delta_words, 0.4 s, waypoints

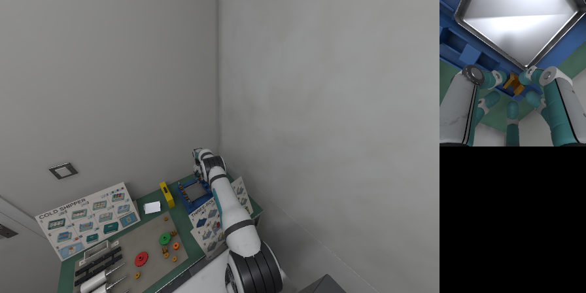R -150 902 797, -2 100 6, -31 -6 95, 40, tips 0 -28 147, 26 -8 146, 16 22 146, -16 22 146, -26 -9 146. Base. Camera 1033, 0 60 80, 100 0 0

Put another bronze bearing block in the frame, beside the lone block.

R left 19 up 29 near 54 tipaway 1 ccw 5 open 3t500499499i501499500m500500500r499502500l499500500 B500500500
